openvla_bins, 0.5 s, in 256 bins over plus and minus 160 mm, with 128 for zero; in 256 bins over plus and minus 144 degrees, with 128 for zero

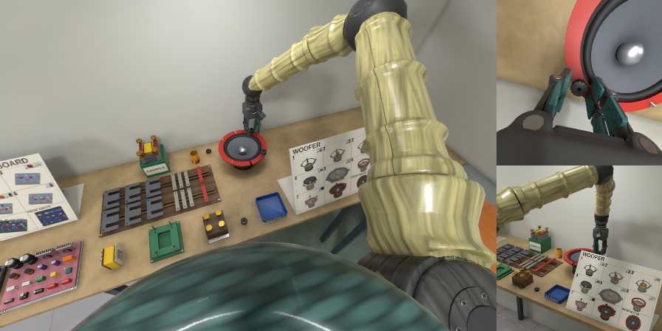R 18 -181 1046, 0 61 79, -94 27 -21, 37. Base. Head -19 52. Camera 844, 0 -62 -79

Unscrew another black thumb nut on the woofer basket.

128 128 128 128 161 170 83 128 128 128 128 128
